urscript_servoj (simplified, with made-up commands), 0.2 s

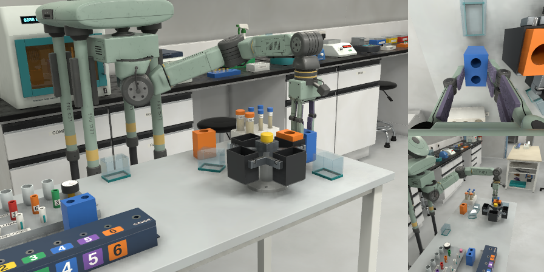R joints -68 108 88 77 73 96 -6, 743 279 920, -1 0 -100, -5 -100 0, 40. Torso joints 592. Base. Camera 1644 -695 1302, -79 54 -29, 57 82 -4
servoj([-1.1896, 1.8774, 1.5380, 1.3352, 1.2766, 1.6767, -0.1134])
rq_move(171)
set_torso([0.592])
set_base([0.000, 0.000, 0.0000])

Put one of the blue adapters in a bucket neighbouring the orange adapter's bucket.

servoj([-1.1652, 1.9483, 1.4951, 1.2557, 1.2360, 1.7547, -0.0742])
rq_move(196)
set_base([0.000, 0.000, 0.0002])
